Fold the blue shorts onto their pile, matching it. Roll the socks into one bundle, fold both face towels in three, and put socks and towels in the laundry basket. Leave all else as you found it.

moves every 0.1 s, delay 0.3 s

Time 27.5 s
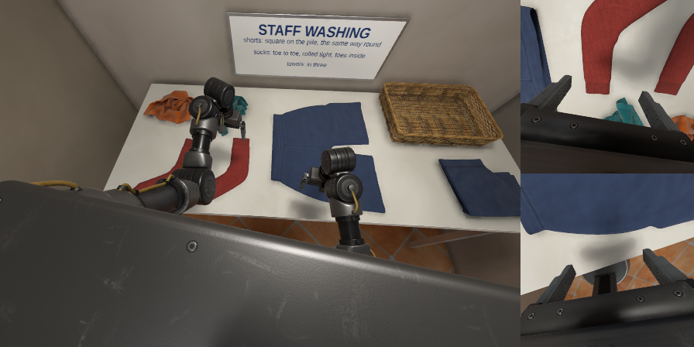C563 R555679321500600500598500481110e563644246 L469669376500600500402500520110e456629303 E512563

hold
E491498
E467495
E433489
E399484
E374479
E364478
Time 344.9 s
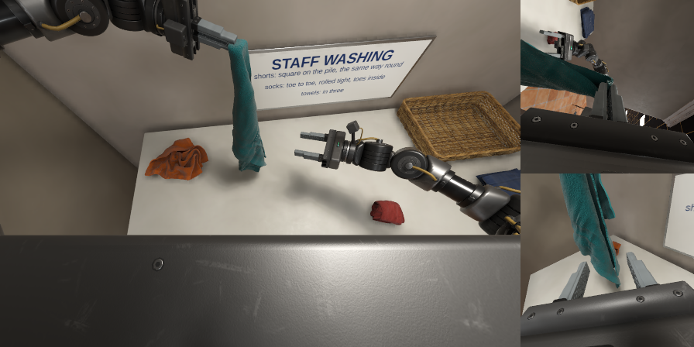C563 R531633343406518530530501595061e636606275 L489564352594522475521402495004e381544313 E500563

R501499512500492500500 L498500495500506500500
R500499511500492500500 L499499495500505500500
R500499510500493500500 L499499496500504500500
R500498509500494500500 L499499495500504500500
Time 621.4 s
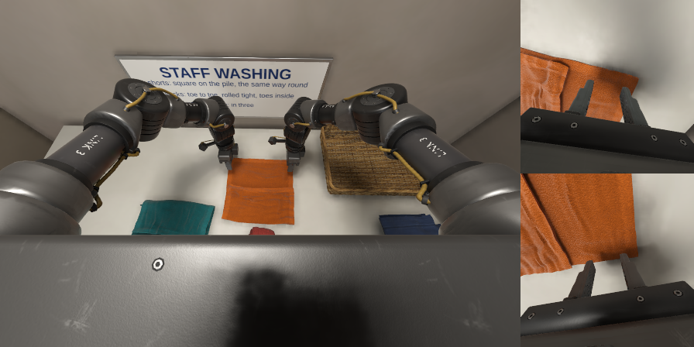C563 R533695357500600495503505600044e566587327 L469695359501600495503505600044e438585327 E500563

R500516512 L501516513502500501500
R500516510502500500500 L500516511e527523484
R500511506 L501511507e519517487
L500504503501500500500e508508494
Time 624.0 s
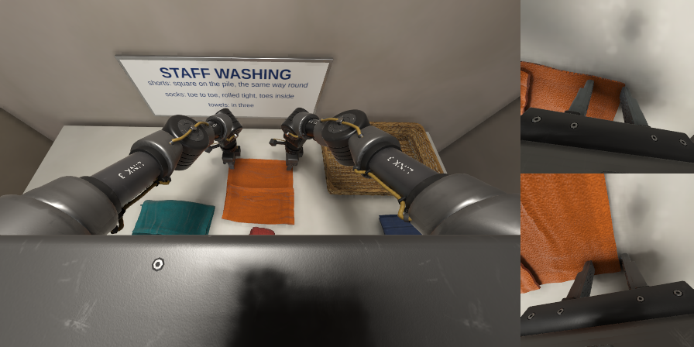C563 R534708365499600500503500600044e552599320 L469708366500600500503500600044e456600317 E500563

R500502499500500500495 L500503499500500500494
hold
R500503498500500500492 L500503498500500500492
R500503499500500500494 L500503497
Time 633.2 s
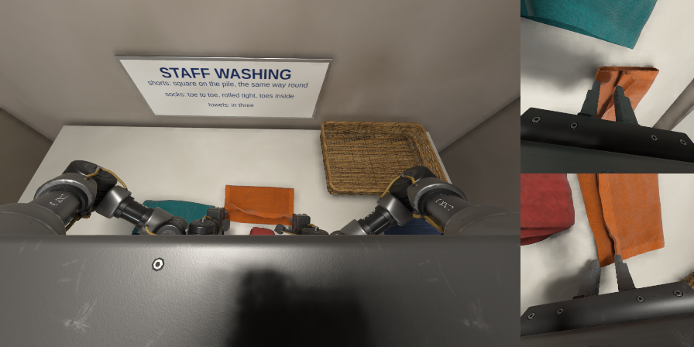C563 R531696294485589544503456590024e607620291 L468696299514589544503455589024e391615290 E500563

R495490501496499501500 L501492501496501500500
R497491502496499501500 L501492501496501500500
R504493502497500500500e493522439 L498493500497500501500e511521473
R510497502e497510465 L495496500e507514482
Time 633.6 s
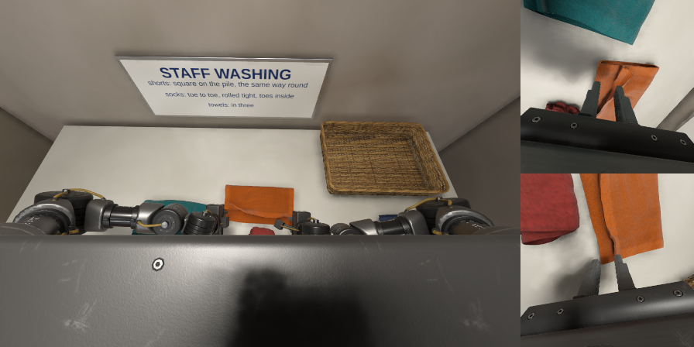C563 R531692293484592537503463593024e616627269 L468691299515592538503462592024e386622277 E500563

R506498503500501499500e500501494 Le503506491
hold
hold
hold
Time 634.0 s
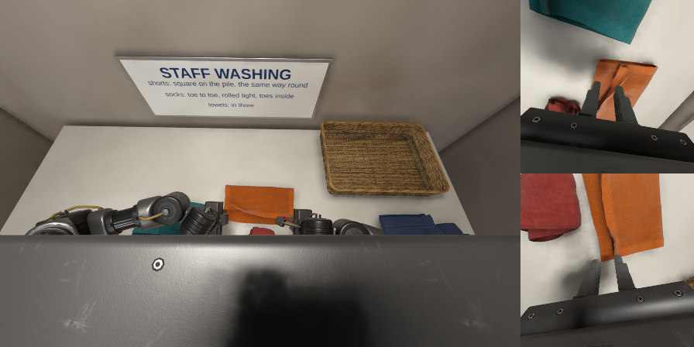C563 R532689294484593534503466594024e614633253 L468689299514593535503465594024e389627270 E500563

hold
R499499499 L501499499
hold
L501500500
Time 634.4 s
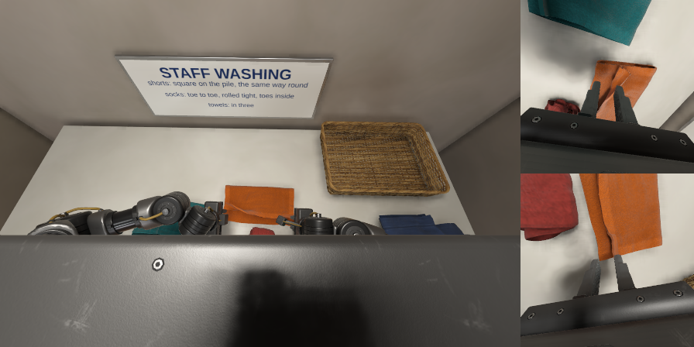C563 R532689293485593533503467594024e614633253 L468689299514593534503465594024e389627269 E500563

hold
hold
hold
L502500506497500500500
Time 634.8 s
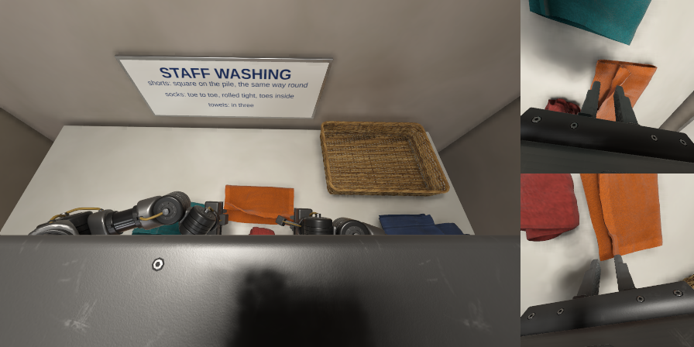C563 R532689293485593533503467594024e614633252 L468689299514593534503465594024e389627269 E500563

L503501513495500501500
L502501518493499502500e532503531
L501503521492499504500e526490547
L501504524491499504500e521481552
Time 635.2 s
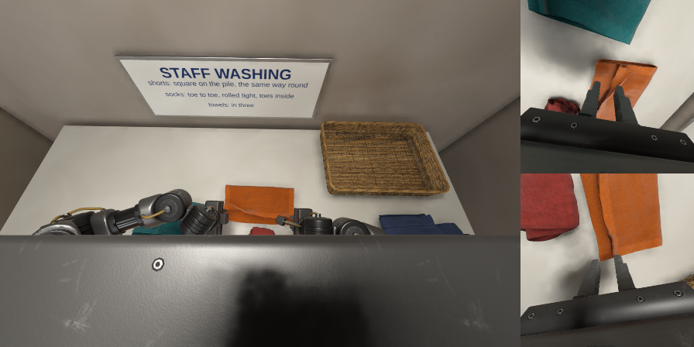C563 R532689293485593533503467594024e614633252 L469689301514594532503467594024e394630270 E500563

L502505524490499504500e518480546
L502505523491499504500e516480539
L502506522492499504500e515481533
L503507521492499503500e514482529
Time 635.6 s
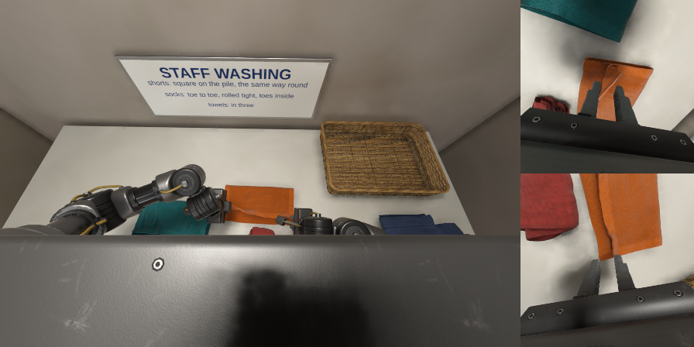C563 R532689293485593533503467594024e613634252 L469690309510597521503478598024e402624287 E500563

L502508521493500503500e513483527
L502509521494500503500e514483525
L502512521495500503500e515484522
L503514520496499503500e517486519
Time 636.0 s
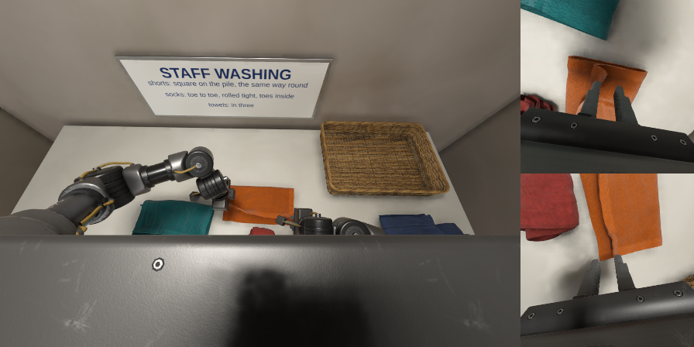C563 R532689293485593533503467594024e613633252 L470693317505599511503489599024e407618299 E500563

L502515516496500502500e516488516
L501514511497500502500e513493510
Re502499502 L500513505497500501500
L500513499497500500500
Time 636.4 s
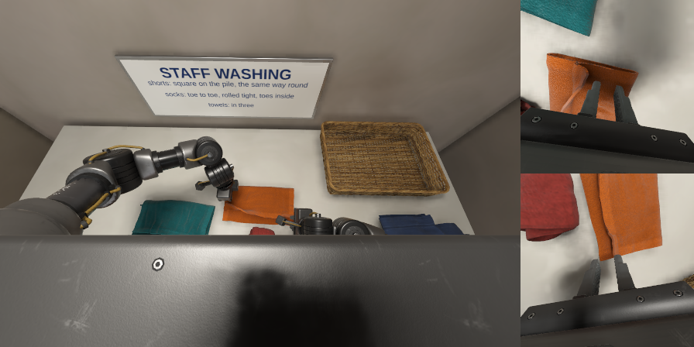C563 R532689293485593533503467594024e614633252 L471699325501600505503495600024e414612307 E500563

L500511495
L500508494498500500500
L500505492
L500502491
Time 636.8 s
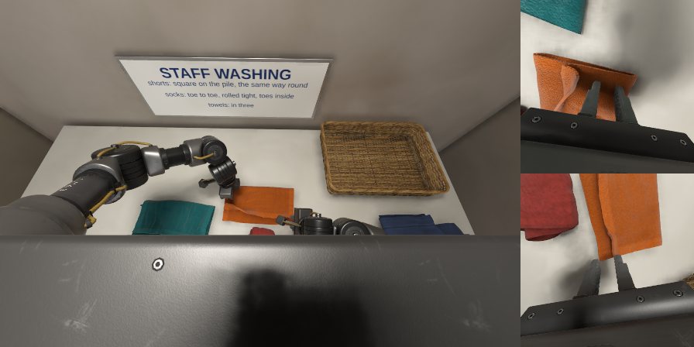C563 R532689293485593533503467594024e614633252 L471704326500600501503499600024e416613307 E500563

L499501488
L499500487
L498500485
L499500485
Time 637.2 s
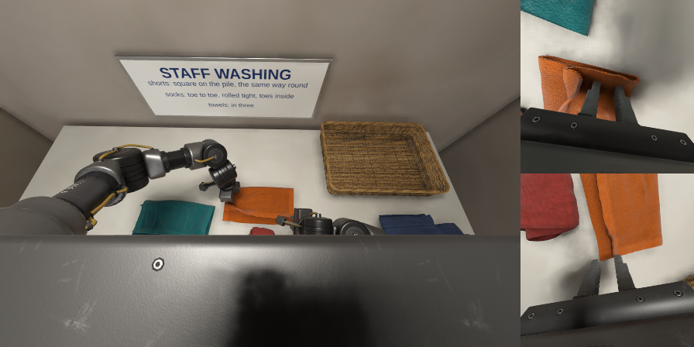C563 R532689293485593533503467594024e613633252 L471705322500600500503500600024e416614306 E500563

L499500485
L499500485
L499500485
L498501485
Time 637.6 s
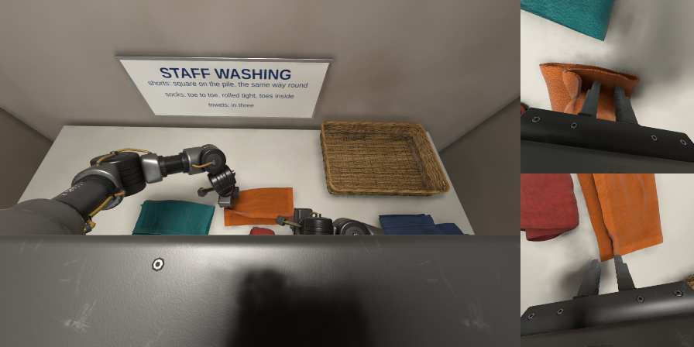C563 R532689293485593533503467594024e614633252 L471705317500600500503500600024e414615304 E500563

L498500485
L498500485
L499499485
L499499485
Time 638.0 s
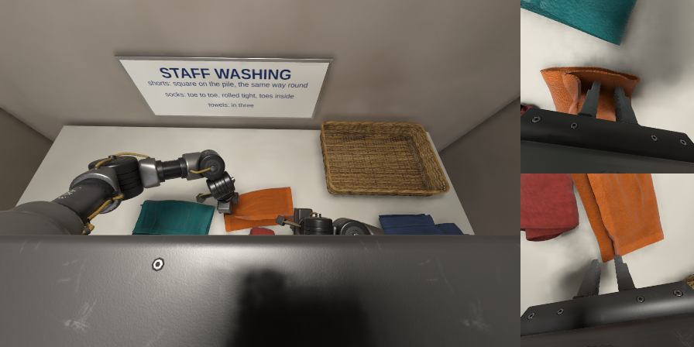C563 R532689293485593533503467594024e614633252 L470705311500600500503500600024e412617302 E500563

L499499487e497500499
L499499488e498498502
L499497491e498495505
L499495491500500499500e497494505
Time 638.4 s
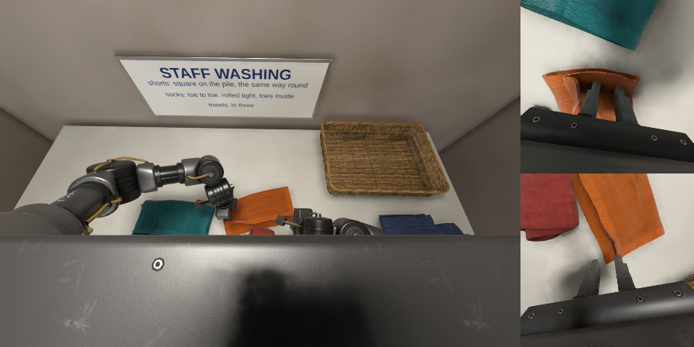C563 R532689293485593533503467594024e614633252 L470704305500600500503500600024e411618300 E500563

L499490493e496490508
L499487493500500499500e496487511
L499483494500500498500e496483514
L498481495500500498500e495480516
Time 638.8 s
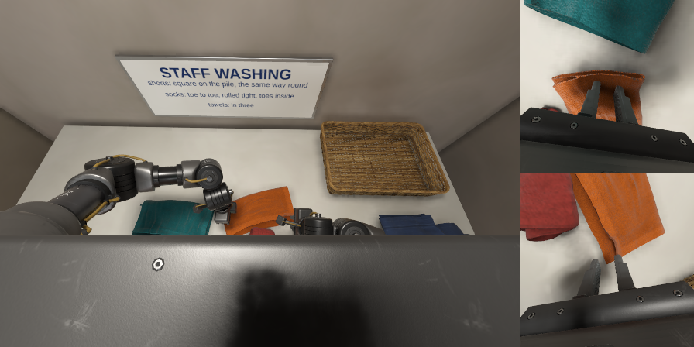C563 R532689293485593533503467594024e613633252 L469702302501600500503500600024e410615302 E500563

L498478496500500497500e495477517
L499478496e496478516
L499484497499500498500e498484511
hold
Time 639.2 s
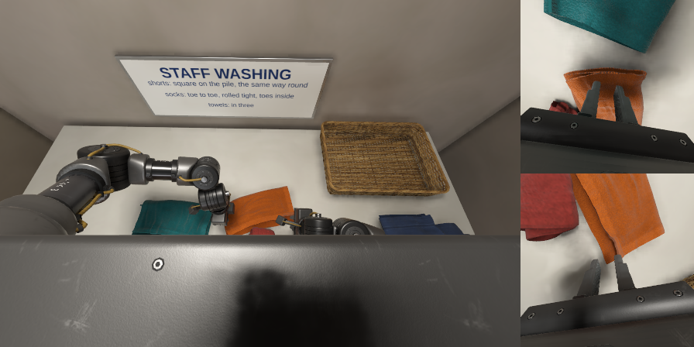C563 R532689293485593533503467594024e613633252 L469695300504600500503499600024e408608308 E500563

hold
hold
hold
hold
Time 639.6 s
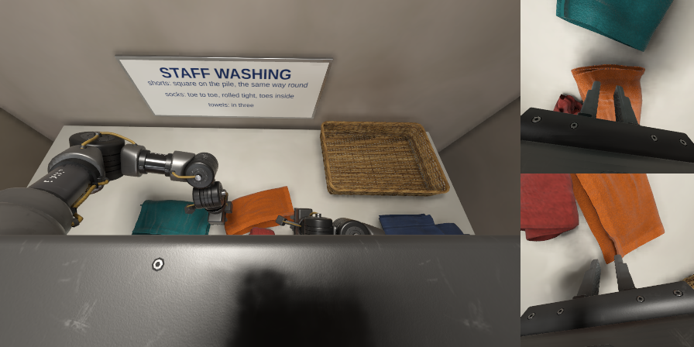C563 R532689293485593533503467594024e613634252 L469691299506600500503500600024e407604311 E500563

L500500501
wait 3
R498499503498505501505 L500500500501505501506
R498499506496510502500 L500500501501510501500
R499500505494513503510 L501500501501514501511
R500500507494516503500 L500500500501516501500
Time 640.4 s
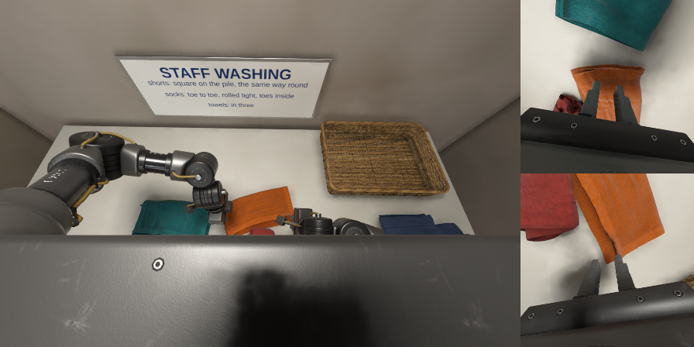C563 R532689293485593533503467594024e612635249 L469691299506600500503500600024e407604311 E500563

R500500509493518502505 L501500500501518501504
R500500512493519502500e454509480 L501500502500518501500
R500501511492518502504e459507489 L502500503500518501504
R499501510493518502500 L501500502500518501500
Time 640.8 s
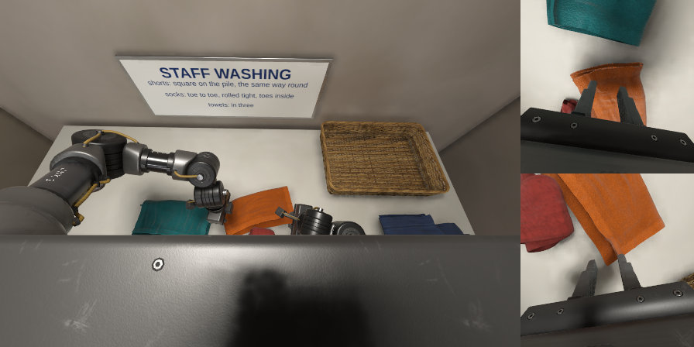C563 R531689296487595529522475594039e591643227 L469691300504600500522499598039e409603313 E500563

R499500509493518502504 L501500500501518501504
R499500509494517501500 L501500500501517501500
R499500509494517501503 L501500501501516501503
R499500510495516500500 L501500501500516501500
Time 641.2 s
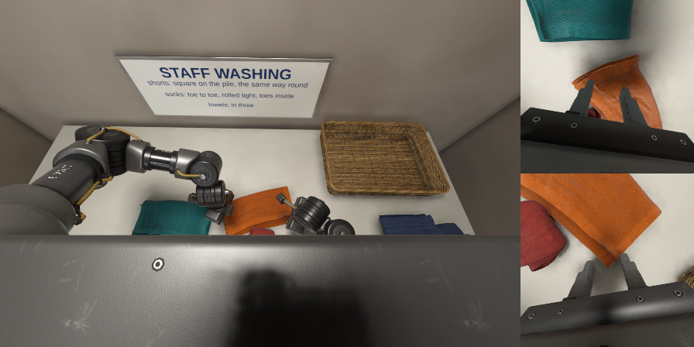C563 R531689300490597522545485588047e577645224 L469691300503600500545499589047e411602314 E500563

R499502508495515501503 L501500501500515501503
R498501508495514501500 L501500501500515501500
R498501507495515500500 L501500501500514501500
R499501508495514500500 L501500501500514501500
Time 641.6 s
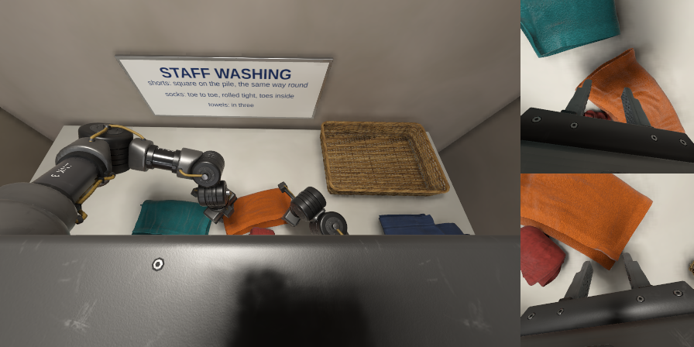C563 R530690304493598516563492577053e572646229 L470691301501600500563499577053e413601315 E500563

R499502508496513500504 L501501501500513500504
R499502507496513500500 L501501501500513500500
R499501507497512499500 L501501500500512500500e505496503
R498501507497512499500 L502500500500511501500
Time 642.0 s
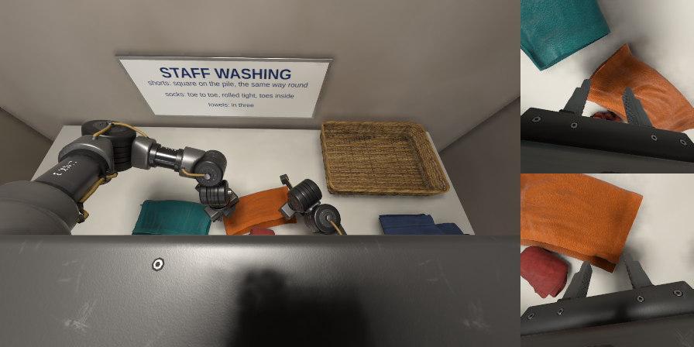C563 R530690307495599511577497564057e568646233 L470691301500600500577500564057e415600316 E500563

R498502507497511500500 L501500500500511501500
R499502506497511500500 L501500500500511500500
R499502506498510500500 L501501500500510500500
R499503506498510499500 L501502500500509500500
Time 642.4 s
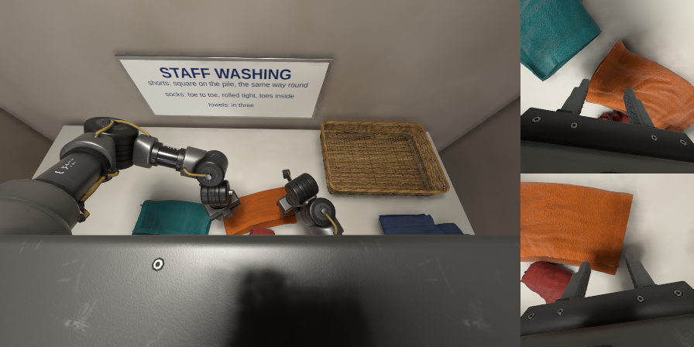C563 R529691309497600507586499551057e566647238 L471692301500600500586500551057e417599317 E500563

R499505505498509499500 L502504500500509500500
R499508505498509499500 L502507500500509500500
R499510505498508499500 L502509500500508500500
R499511505498507500500 L501512500500507500500
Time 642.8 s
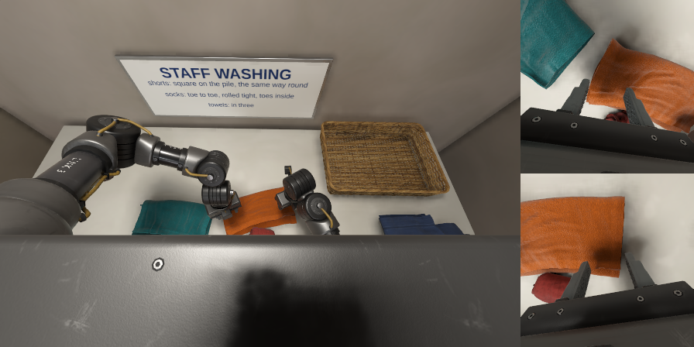C563 R528692312498600504592500538057e565646242 L471692301499600500592501539057e417599317 E500563

R499512504499507500500 L501513500500507500500
R498513504499506500500 L500514500501507500500
R499513504499506499500 L501513500501506500500
R499508503 L501509500
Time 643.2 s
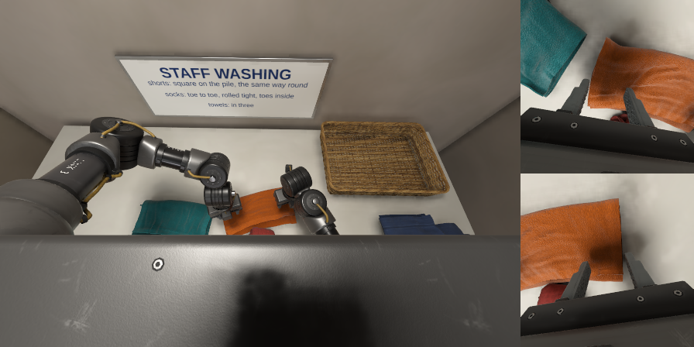C563 R528696313499600501596500528057e564646244 L472696301499600500596501529057e418601316 E500563

hold
hold
hold
R499503499 L501502499
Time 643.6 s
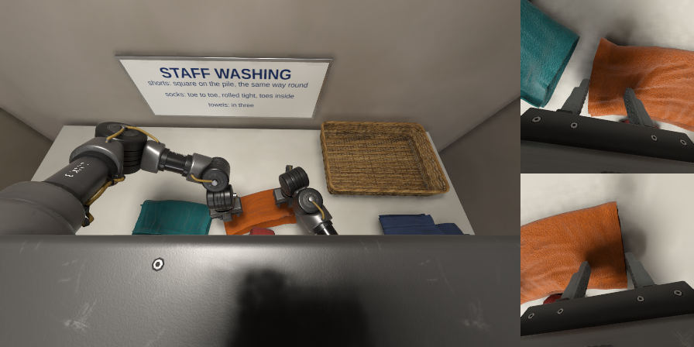C563 R528700315500600500598500522057e564646246 L472700301499600501597501522057e419603315 E500563

R498505499 L502504500499500499500
R497507499 L503506500
R497506500500500501497 L503506500499500499497
R497506500 L504506500
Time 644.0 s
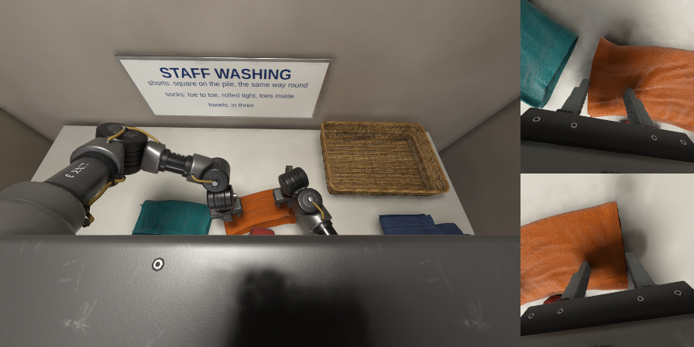C563 R527701315500600500598500522057e564646246 L472701301500600500597500522057e419603315 E500563

R498506499 L504505500
L503503500
hold
R500500500
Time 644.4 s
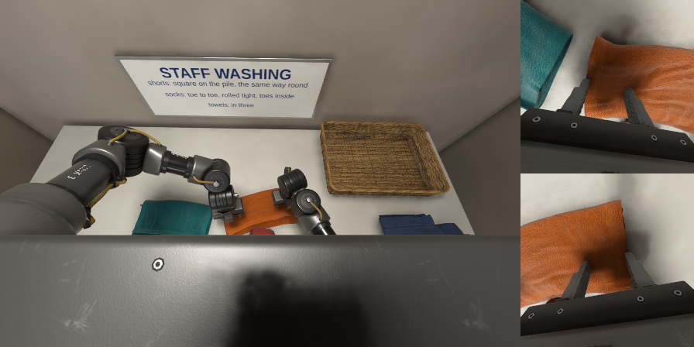C563 R526704314500600500598500522054e563646246 L474703301501600499597500522057e420605314 E500563

hold
hold
hold
hold
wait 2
